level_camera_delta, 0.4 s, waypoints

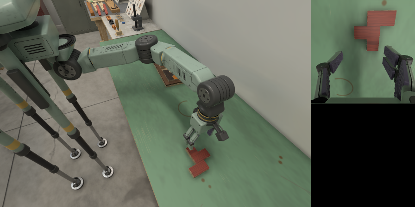R 157 511 271, 4 100 -1, -89 3 -45, 88. Base. Camera 598, -2 75 66, 100 2 0

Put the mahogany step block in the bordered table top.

R506516466502499504500 B500500500
